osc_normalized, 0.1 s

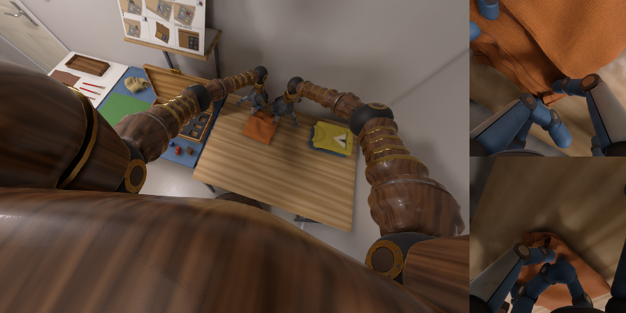R 773 -54 32, -6 11 -99, -99 12 7, 11, tips 0 4 169, 140 0 161, 0 35 179, 26 0 113. L 789 88 29, -7 -7 -100, -99 12 6, 31, tips 0 24 176, -26 0 114, 0 -27 179, -141 0 161. Base. Head 18 69. Camera 93 17 932, 34 11 -93, 31 -95 0

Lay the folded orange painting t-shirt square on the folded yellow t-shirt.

[0.002, 0.000, -0.005, 0.000, 0.000, 0.000, 0.88, 0.000, 0.000, 0.000, 0.000, 0.000, 0.000, 0.000, 0.000, 0.000, 0.000, 0.000, 0.000, -0.002, 0.000, -0.004, 0.000, 0.000, 0.000, 0.68, 0.000, 0.000, 0.000, 0.000, 0.000, 0.000, 0.000, 0.000, 0.000, 0.000, 0.000, 0.000, 0.000, 0.000, 0.000, 0.000, 0.000]
